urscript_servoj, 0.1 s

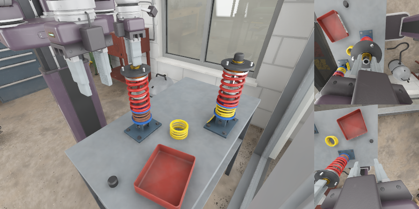R joints -5 40 17 76 0 48 0, 535 -149 330, -1 0 -100, 9 -100 0, 43. L joints -21 28 26 91 1 36 -86, 442 39 311, -1 0 -100, -96 28 0, 28. Torso joints 826. Base. Camera 838 -279 479, -57 59 -57, 74 67 -4
servoj([-0.0855, 0.6905, 0.2946, 1.3246, -0.0026, 0.8396, -0.0060]) # right
rq_move(139) # right
servoj([-0.3715, 0.4883, 0.4531, 1.5811, 0.0105, 0.6200, -1.4967]) # left
rq_move(179) # left
set_torso([0.826])
set_base([0.000, 0.000, 0.0000])

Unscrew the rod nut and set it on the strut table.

servoj([-0.3734, 0.4862, 0.4564, 1.5813, 0.0037, 0.6174, -1.9662]) # left
